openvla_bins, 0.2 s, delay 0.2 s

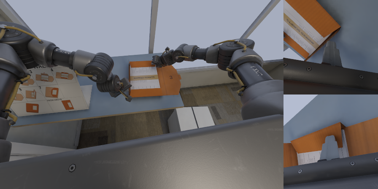R 90 -248 837, -42 -10 90, 89 16 43, 0. L -93 -26 631, 19 9 98, -82 56 11, 0. Base. Camera 625, 0 -51 -86

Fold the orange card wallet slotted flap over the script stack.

128 128 128 128 128 128 1 129 119 127 137 126 143 0 128 128 128
